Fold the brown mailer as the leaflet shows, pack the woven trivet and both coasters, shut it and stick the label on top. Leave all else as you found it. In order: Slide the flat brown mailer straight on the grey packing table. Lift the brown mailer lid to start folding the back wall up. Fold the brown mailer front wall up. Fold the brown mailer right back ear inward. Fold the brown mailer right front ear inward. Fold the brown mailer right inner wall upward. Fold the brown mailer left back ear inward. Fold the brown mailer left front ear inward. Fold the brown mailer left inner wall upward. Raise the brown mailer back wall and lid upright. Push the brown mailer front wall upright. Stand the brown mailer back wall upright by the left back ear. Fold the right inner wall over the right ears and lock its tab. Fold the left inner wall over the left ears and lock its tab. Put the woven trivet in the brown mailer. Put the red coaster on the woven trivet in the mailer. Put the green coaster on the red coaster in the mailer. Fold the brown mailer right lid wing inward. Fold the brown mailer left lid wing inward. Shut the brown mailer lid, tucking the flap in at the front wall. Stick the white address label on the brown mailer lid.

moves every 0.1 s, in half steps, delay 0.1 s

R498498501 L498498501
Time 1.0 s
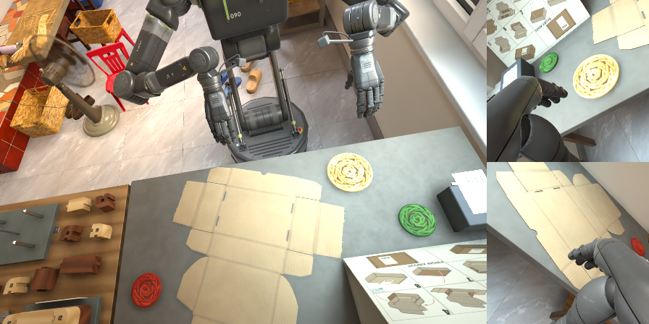C560 R458665376500600500517500401096t515488623i521606624m504606625r487607622l472604602e378640408 L557657382500600500483500599096t515512623i521394624m504394625r487393622l472396602e597647458

Rm500498500
Ri498500500m500481499r500489501l500498501
Ri496500500m500456485r500458494l502476507
Ri495500500m502444462r502436467l506446496
Ri496500500m502457456r503447447l507438468
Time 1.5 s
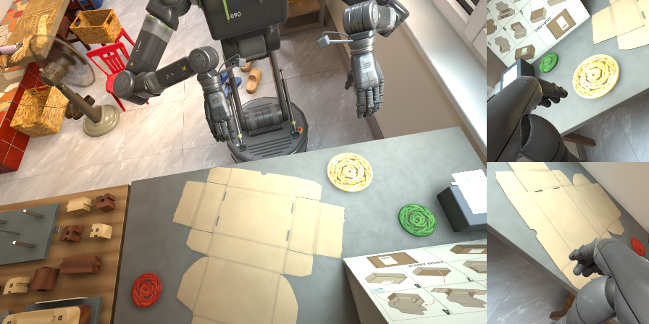C560 R458665376500600500517500401081t515488623i518606624m504563611r488565615l474579609e378639408 L557657382500600500483500599096t515512623i521394624m504394625r487393622l472396602e597647458

Rm502480467r502475452l504460454
hold
Rm500498493l501500485
Rm500500495r500500498l501500497
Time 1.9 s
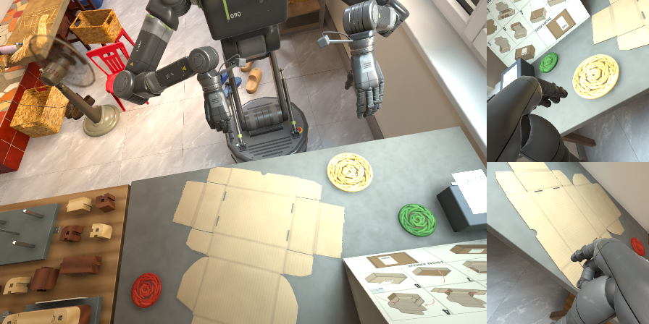C560 R458665376500600500517500401071t515488623i515605624m506543578r490540567l478539564e378639408 L557657382500600500483500599096t515512623i521394624m504394625r487393622l472396602e597647458

Rl501500498 Lt500501499i500498499
Rr500500499 Lt500508497i500491496m500495498r500498499
Rl500500498 Lt499515492i500484491m500490494r500492495l499495497
Rl500500498 Lt501520487i500478485m500481487r500485490l499489492
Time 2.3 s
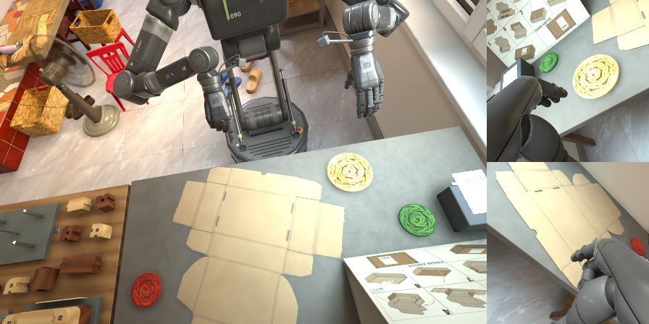C560 R458665376500600500517500401071t515488623i515605624m506543574r490540566l479539562e378639408 L557657382500600500483500599096t515516622i521392623m504391624r487392621l472396602e597647458

Lt500517486m500481486r500482488l498482484
Lt499511490i500489489r500488491l499486487
Lt499506494m500493494r500492494
Lr500494495l499496495
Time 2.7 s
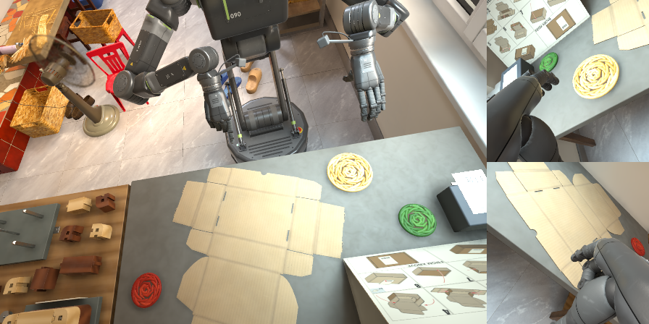C560 R458665376500600500517500401071t515488623i515605624m506543574r490540566l478539560e378639408 L557657382500600500483500599096t514536607i521371608m504371610r487374608l470378587e597647458

Ll499497496
R501492502e509516508 L501492502
R501480502e524534521 L499478503r500499499e492490502
R499470503e535542533 L499468503e488484502
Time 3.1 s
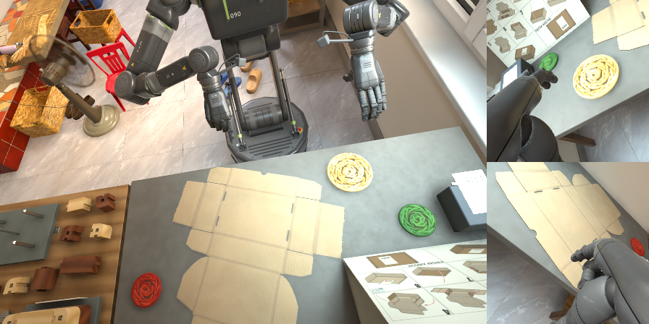C560 R458663376500600500517500401071t515488623i515605624m506543574r490540566l478539560e380643410 L557655382500600500483500599096t515536607i521370607m504370608r487369605l470377586e597646458

R499474503e537542536 L498472501e485488502
Re538546534 Le489496501
R498498501 L498500501
hold
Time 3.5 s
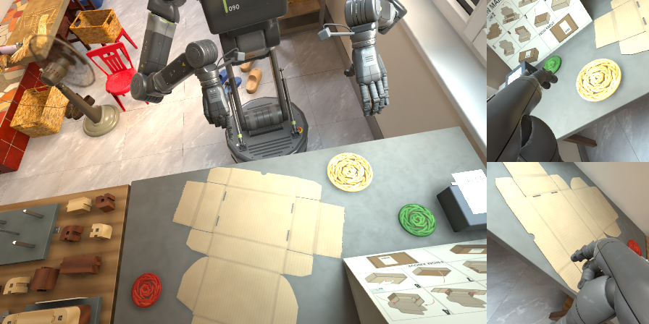C560 R458660376500600501517501401071t515488623i515605624m506543574r490540566l478539560e386650416 L557652382500600500483500599096t515536607i521370607m504370608r487369605l470377585e594645459

L500498500
hold
hold
B503498500
B512492500
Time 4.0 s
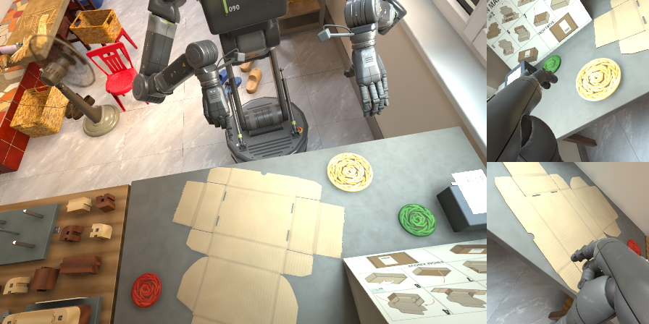C560 R458660376500600500517500401071t515488623i515605624m506543574r490540566l478539560e386650415 L557652382500600500483500599096t515536607i521370607m504370608r487369605l470377585e594645458

B524483501
B536475502
B545469502
B551465502
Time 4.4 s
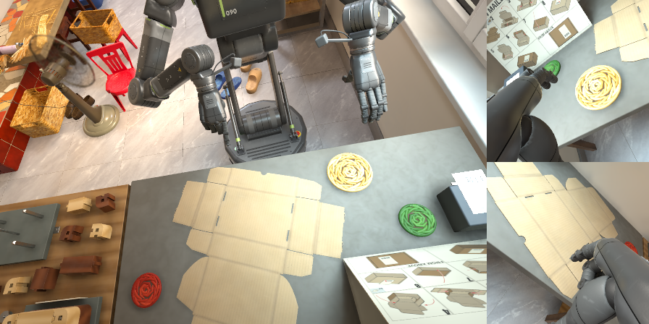C560 R453660365500600500517500401071t515488623i515605624m506543574r490540566l478539560e379650401 L552652371500600500483500599096t515536606i521370607m504370608r487369605l470377585e587645444

B551465502
B549467502
R502498503 B541472502
B530479501
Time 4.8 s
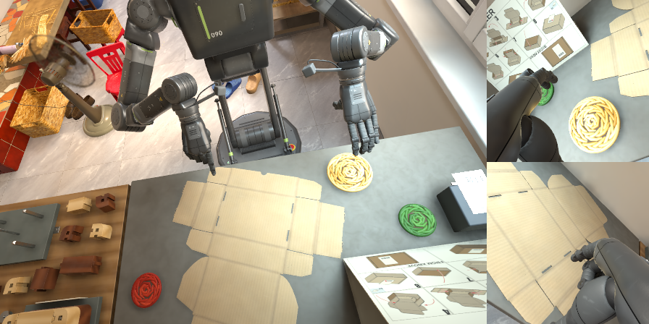C560 R443660341500600500517500402071t515488623i515605624m506543574r490540566l478539560e370650379 L542652347500600500482500598096t515536607i521370607m504370608r487369605l470377585e578645423

B517488501
hold
hold
hold
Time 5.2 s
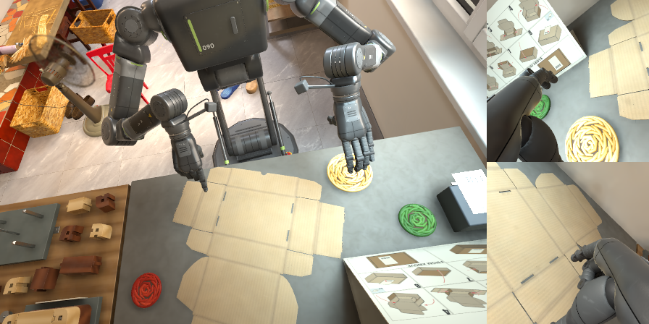C560 R440660334500600500518500402071t515488623i515605624m506543574r490540566l478539560e368650374 L539652341500600500482500598096t515536607i521370607m504370608r487369605l470377585e576645419

hold
hold
hold
hold
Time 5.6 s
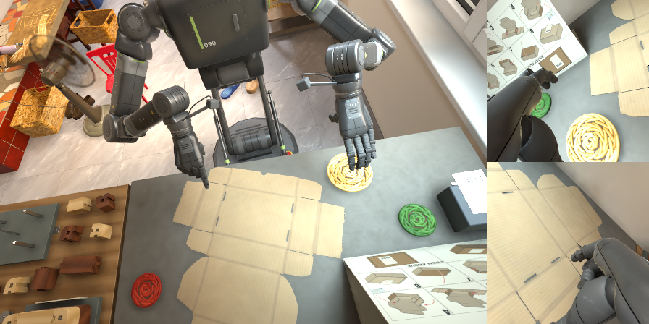C560 R440660335500600500518500402071t515488623i515605624m506543574r490540566l478539560e368650374 L540652342500600500482500598096t515536607i521370607m504370608r487369605l470377585e576645419

hold
hold
R489504488502506499500t500505501i500490501 L495502487502502499500t500495505i500506505m500505505r500506505l502505506
R475512473504512500500t500510501i500485501 L489510469502506496500t500489509i500511509m500511509r500511509l502510510
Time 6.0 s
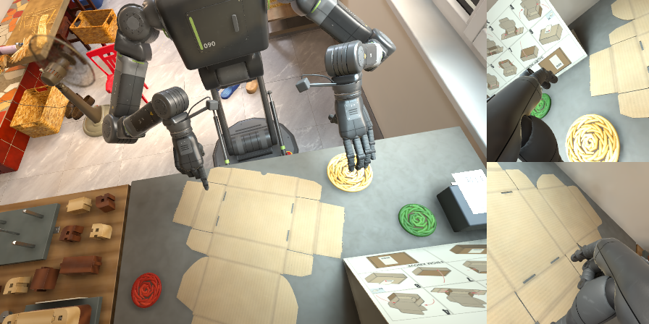C560 R440660334500600500518500402071t515488623i515605624m506543574r490540566l478539560e368650374 L539652341500600500482500598096t515536607i521370607m504370608r487369605l470377586e575645418

R456524451509520499500t500511501i500486500 L482518444504512495500t500488509i500513510m500512510r500512510l502512511
R444532438512526500500t500511500i500494500 L477524428506516494500t500490507i500513509m500513509r500512509l501512509
R432536426512530500500t500505500i500498499 L473528412505518493500t500494504i500513508m500513508r500513508l500510507
R430536422512532500500t500505499 L472532407505518493500t500496503i500512507m500513507r500513507l500510506
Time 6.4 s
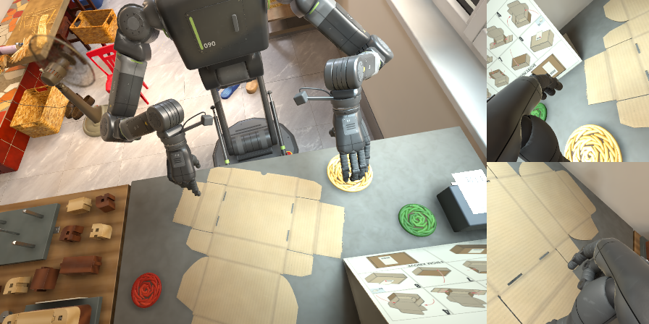C560 R431665324500600507503507400050t515501624i515590625m506543574r490540566l478539560e365649375 L536656330503600504491496599096t515524617i521385619m504384620r487383616l473394601e570645408

R431536424513532499500t500506501i500494500r500500499l501500499 L470532404505520493500t500496502i500511506m500512504r500513504l499510505
R437534430511530499500t498502499i499500500r501500500 L473530405507520492500t500496502i500512503m500512502r500512502l500510505
R450526445507524500500 L473530405507520492500t500492504i500512501m500511500r500511500l500505502
R466516464504518500500 L472532407505518493500t500490505i500509500m500512500r500512500l500502501
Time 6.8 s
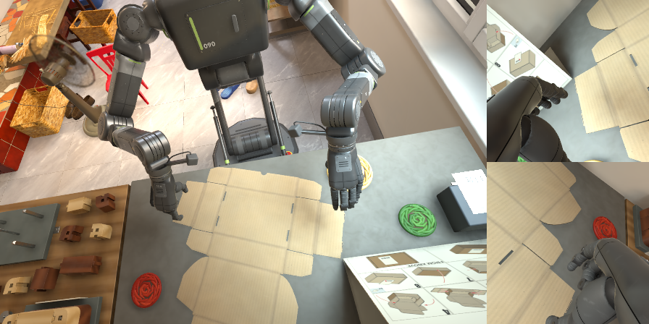C560 R418673309503599515482516403044t514506624i515587624m506543574r490540566l479539559e365648375 L531663310510599509504491600096t515518620i521401626m504400625r487400622l473408608e559642393

R483506482t501499500r499500500 L471532406505518493500t500488504i500505499m500505500r500505500
Rr499500500 L472530407504520491500t500488502i500501499m500505500r500505500
L473528412502518492500t500490501i500503500m500503500
L476528417503518494500t500490500
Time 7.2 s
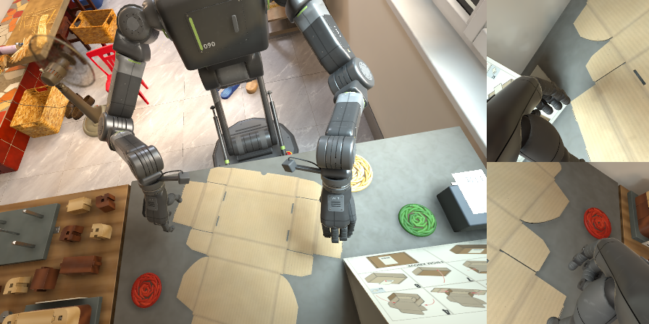C560 R415675306505598517476517404047t515504624i515589624m506543574r490540566l479539559e365648374 L526670291517598512516486598081t515504625i521408626m504408625r488408622l473409608e546635380

L481522435504514495500t500489501i500506500m500504500
L487514457502510496500t500499500i500501500m500501500
L493506479t500498500m500501500
L499500494t500501499m500499500
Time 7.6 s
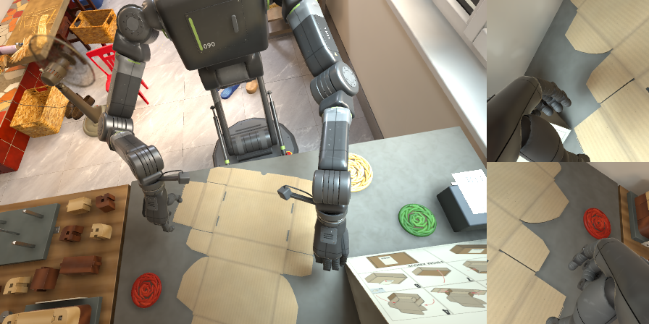C560 R415675306505599517476517404047t515504624i515589624m506543574r490540566l479539559e365648374 L522674279521597513524482595069t515496625i521412626m504412625r488409621l473409608e535627372

hold
hold
hold
hold
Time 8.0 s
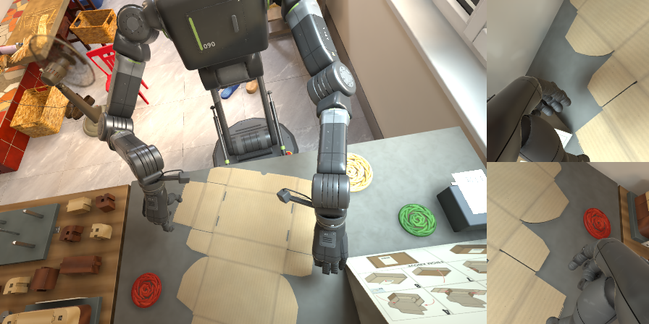C560 R415675306504599517476517404047t515504624i515589624m506543574r490540566l479539559e365648374 L522674279521597513524482595070t515496624i521411626m504411625r488409621l473409608e535627372

hold
R502494503 L503496505
hold
hold
hold
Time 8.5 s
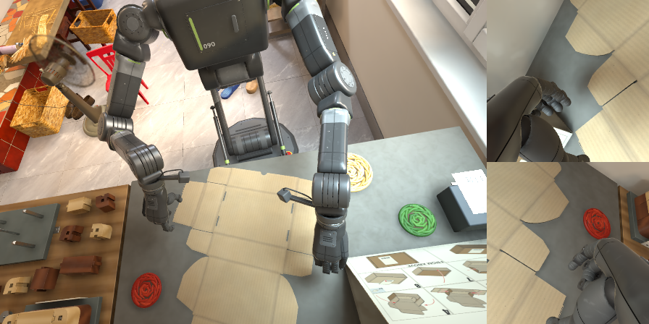C560 R415674306505599517476517404047t515504624i515589624m506543574r490540566l479539559e365648374 L522674279521597513524482595070t515496624i521411626m504411625r488409621l473409608e535628372

R502510503 L500510504
R503526505 L501524506
R503546510 L503544510
R503554510 L503554510
R503550510 L503552510
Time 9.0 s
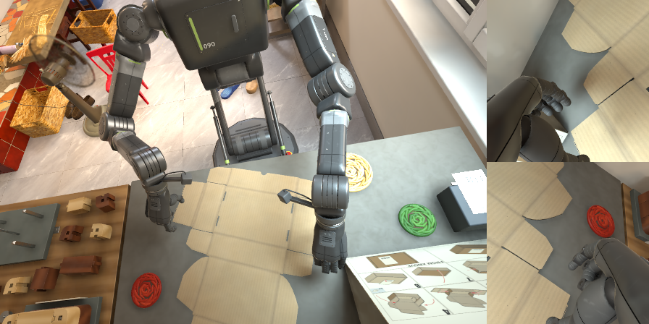C560 R415681307504599517476517404047t515504624i515589624m506543574r490540566l479539559e365651377 L523681280521597513524482595070t515496624i521411626m504411625r488409621l473409608e535631373

R502536508 L502538508
R503518505e498500504 L503518505
hold
hold
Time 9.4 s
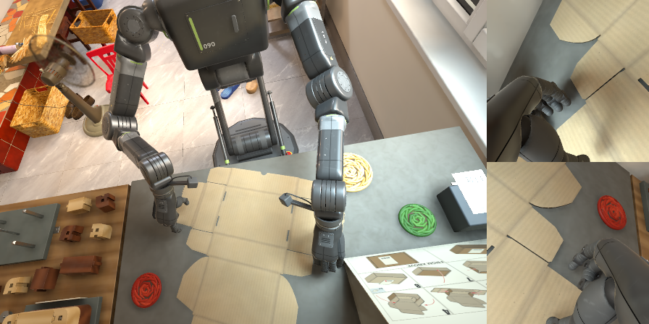C560 R416688308504598517476517404047t515504624i515589624m506543574r490540566l479539559e364652379 L523687281521597513524482595070t515496624i521411626m504411625r488410621l473409608e534633374

R499498503
hold
R501500502 L501500502
R501504502 L501504502
R501508502 L500508504
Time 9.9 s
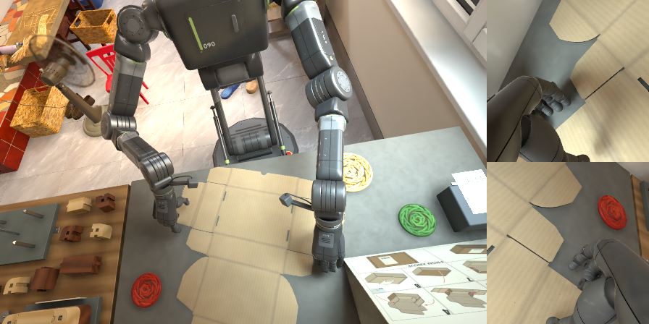C560 R416688308505599517476517404047t515504624i515589624m506543574r490540566l479539559e364652379 L523688281521597513524482595070t515496624i521411626m504411625r488410621l473409608e534633374

R501508502 L500508504
R502508503 L502508503
R502508503 L501508502
R501496502 L501498502
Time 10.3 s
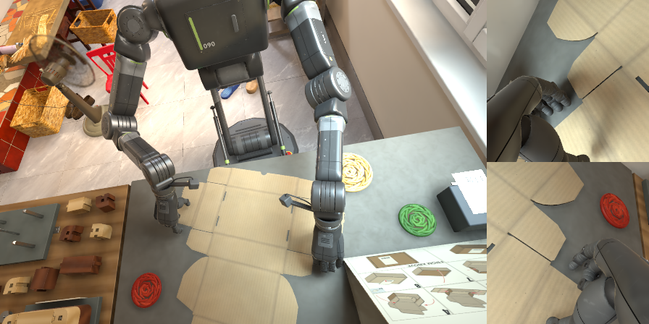C560 R416690308505599516476517404047t515504624i515589624m506543574r490540566l479539559e364652380 L523689281521597512524483596069t515496624i521412626m504411625r488410621l473409608e534634374

hold
hold
R501498502
Li501498499
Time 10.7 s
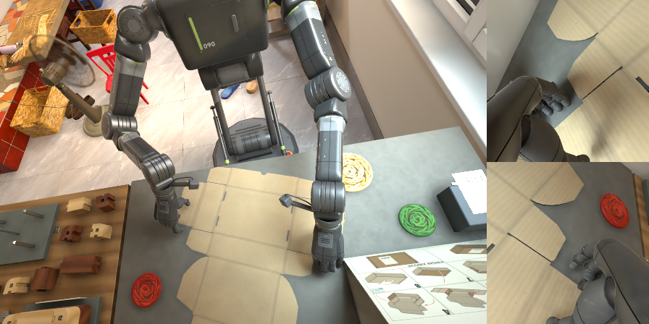C560 R416690308504599517476517404047t515504624i515589624m506543574r490540566l479539559e364652379 L523689281521597512524483595070t515496624i521411625m504411625r488410621l473409608e534634374

L502498503
hold
R495500507501498502500 L497500515500498500500
R489502513501496502500 L490502531500496500500
R481500520500492500500 L483502551500492500500
R474500527500490500500 L478502566500490500500i500501501
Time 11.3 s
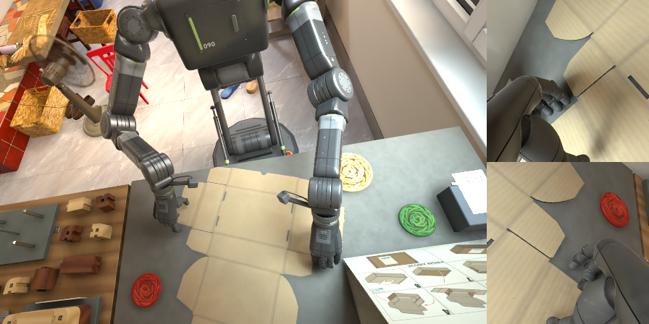C560 R414690310504599517479517404047t515504624i515590624m506543574r490540566l479539559e362652381 L521689286520597512521483596071t515496624i521409625m504411625r488410621l473409608e537639378

R467500531500488500500 L471502579500488500500i500502501
R463500533500486500500 L469502587502486499500
R462500534500486500500 L468502592502484499500i500503501
R461500536502486499500 L467502595503484501500
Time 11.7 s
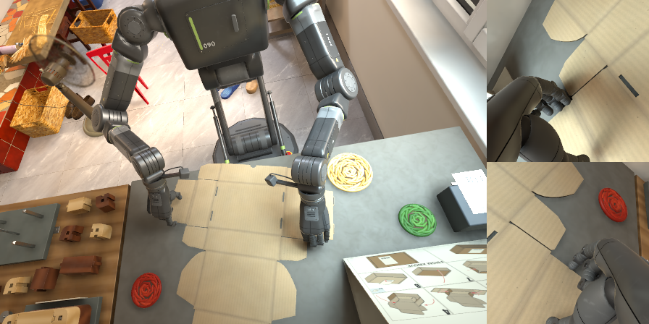C560 R407690315502599516487516402047t515504624i515590624m506543574r490540566l479539559e355650386 L516689300520597513514484598071t515496624i521409625m504411625r488410621l473409608e543647386

R461500536502484499500i500499500 L466502598503484501500i500503500
R459500537503484501500 L464502599504484500500
R459500537501484502500i501499500 L464502599504484500500i501503500e509530541
R459500537501486502500 L465502596503486501500
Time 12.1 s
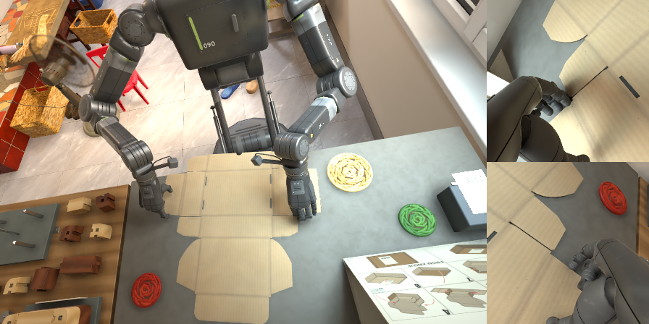C560 R398690323500599517499517401047t515504624i515590624m506543574r490540566l479539559e343643395 L507689321518597516501484599070t515496624i520411625m504411625r488410621l473409608e546656398

R464500534500486500500 L468502590502486499500
R469500530502488499500i500498500 L472502580503488501500
R474500524502490499500 L478502566503490501500
R482500517503492501500 L484502548503492501500
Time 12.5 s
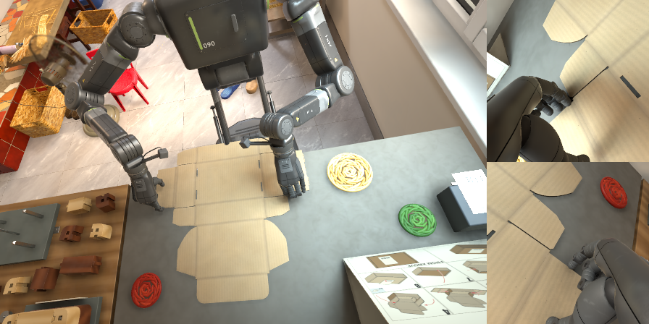C560 R391690328499599517507517402047t515504624i516589624m506543574r490540566l479539559e335635402 L502689336516597517493484599070t515496624i521411626m504411625r488410621l473409608e547662405

R492500509 L491502528
R498500504i499499500 Li500501500
hold
R501500502
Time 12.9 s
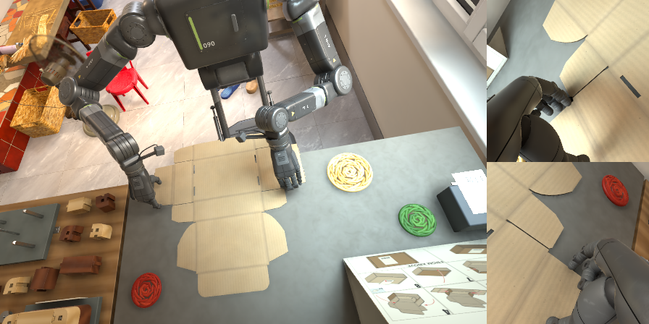C560 R390690330498599517509517402047t515504624i515589624m506543574r490540566l479539559e334633402 L500689340515597517491484598070t515496624i521411625m504411625r488410621l473409608e546663407

hold
R501492502t500502497i500495493 L501494502502500499500t500494500i500505500m500504500r500505500l500504501
R500476500t500507491i500490485 L501478502m500505500l500505501
R506460487499500503500t501511484i501490485 L491462508500504500500t500494500i500505500m500505500r500505500l500505500
R520456459501498506500t500507488i500497492 L466456522497510502500t500495500i500505500m500505500r500505500l500504500
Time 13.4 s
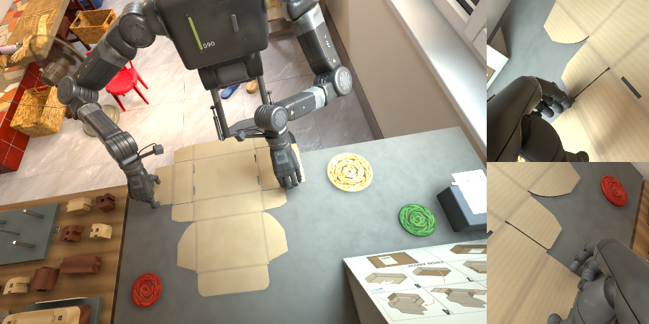C560 R390687330498598518509518402037t515509619i515580614m506543574r490540566l479539559e334632402 L500687340516597518491483598061t515491624i521415625m504414625r488414621l473413610e546662406

R537464428501498511500t500503492i500498497 L438466540494518501500t500495500i500505500m500505500r500505500l500504500
R548482406503498514500t499500500 L416484555491524501500i500505500m500505500r500505500l500505500
R553496396504496519500t500507500i501492497m500500498r500501498l500500499 L405500564489528501500t500496500i500505500m500505500r500505500
R554502393504494519500t500501500i500499500m501500500r500501500l500500501 L402504566488528502500t500496500i500505500m500505500r500505500l500504500e466518508
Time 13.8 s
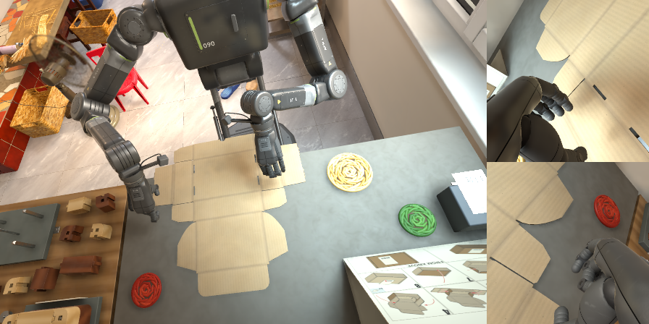C560 R398682312489597520509521403029t515516609i516576608m506543574r490540566l479539559e349642384 L484682350517598509507489599049t515486624i521422625m504421625r488420621l473420609e540665405

R554500393504496519500t501501497i500501500m500500501 L402504566489528504500t500496500i500505500m500505500r500505500l500504500
R554500393504496519500r500500501l500500501 L402504566490528503500t500496500i500505500m500505500r500505500l500505500
R552502394502496520500 L403504565489528501500t500496500i500505500m500505500r500505500l500504500
R551504392501496518500 L402504566488528502500t500496500i500505500m500505500r500505500l500504500
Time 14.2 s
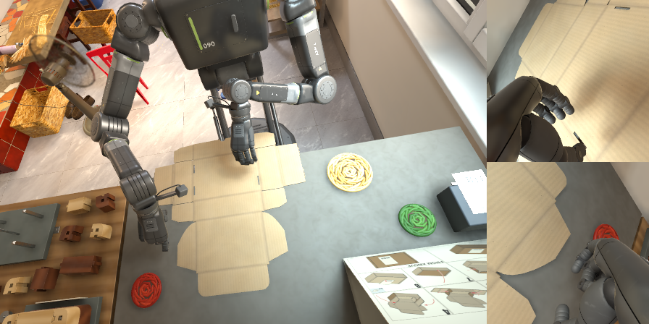C560 R407682293478595523510525404028t516517607i516577608m506543574r490541566l479539560e365643370 L467683361517599500524496597040t515482624i521427625m504426625r488425621l473424609e534667406

R548510403500496516500 L403506565489526504500t500496500i500505500m500505500r500505500l500504500
R537524428501496513500 L409510562490526503500t500496500i500505500m500505500r500505500l500504500e452510505
R523538455501498509500 L426518552492522502500t500496500i500505500m500505500r500505500l500505500e464506505
R509546479 L458530531t500496500i500505500m500505500r500505500l500505500e487506510
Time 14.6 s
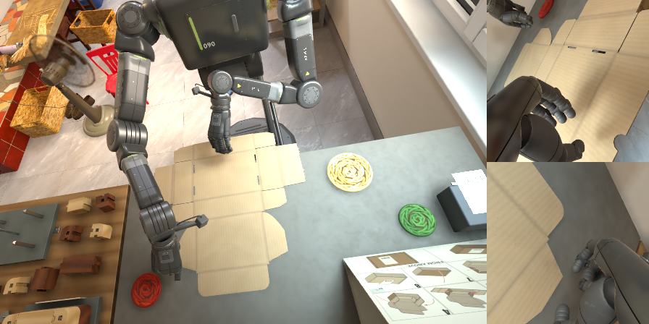C560 R416687275467591524509529405028t516517607i516577608m506543575r490540566l479539560e390636355 L446685373514598488543505590028t515476624i521434625m504433625r488432621l473429609e522670408

R501542495 L485534513498504501500t500496500i500505500m500505500r500505500l500505500
R499526503 L499522503t500496500i500505500m500505500r500505500l500505500
L503506501t500496500i500506500m500505500r500505500l500505500
Lt500496500i500506500m500505500r500505500l500505500
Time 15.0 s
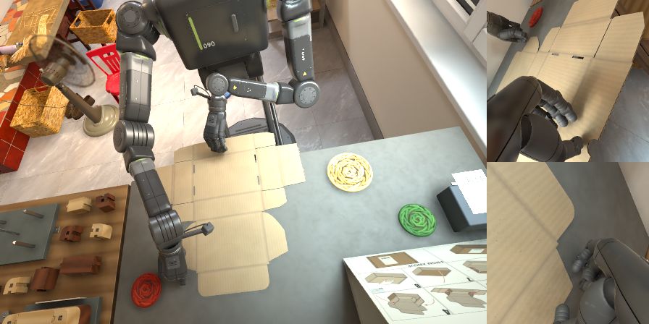C560 R416693274467591524509528405028t516517607i516577608m506543575r490540566l479539560e392637355 L443690375514598487544506589019t515473624i521439626m504438625r488438622l473435609e522671410

Lt500496500i500506500m500505500r500505500l500505500
Lt500496500i500506500m500505500r500505500l500505500
L501502502t500495500i500506500m500505500r500505500l500505500
L501510502t499495500m500505500r500505500l500505500
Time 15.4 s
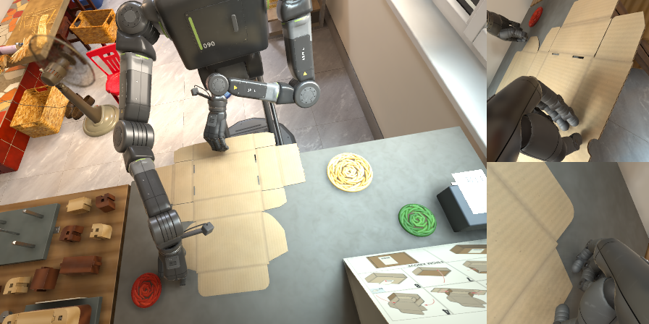C560 R416693274467591524509528404028t516517607i516577608m506543575r490540566l479539560e392637355 L444690375513598487544506589008t516468624i521446626m504444625r488444622l472441609e522671410

L502518503t499495500m500505500r500505500l500505500
L502522503t500495500r500503500
L502520503t500495500
L501512502t500495500
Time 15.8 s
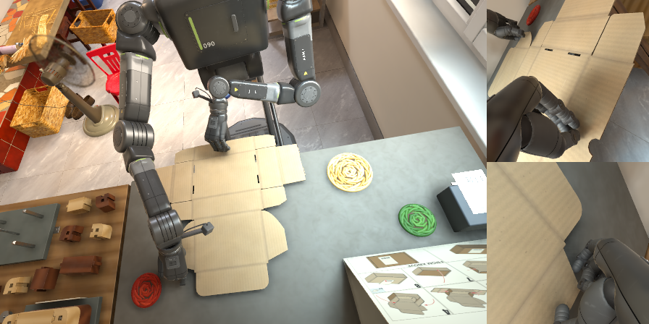C560 R416693274467591523509528404028t516517607i516577608m506543575r490540566l479539560e392637355 L444694375513598487544506590000t515462624i521449626m504450626r488449622l472447609e523672411

R500498504 Lt500495499i500503499m500501499
R501498513 Lt502480491i499511495m500505497
R500498523 Lt504472487i498516493m500507496
R498496529t500499500 Lt505467482i498519490m501509495
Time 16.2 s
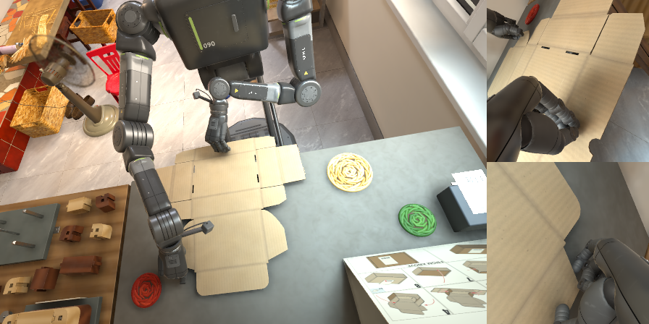C560 R416693276467591523509528404028t516517607i516577608m506543575r490540566l479539560e391638355 L444694375513598487544506589000t514457623i521450625m504451625r488449622l472447609e523672411

R499496531 Lt504477489i497514493m501506497
R499496531 Lt502489494i497506497m500503498
R502498527 L503494501t501499499i498501500m499502500
R500498516 L503480501t500505501i497496502m499500501
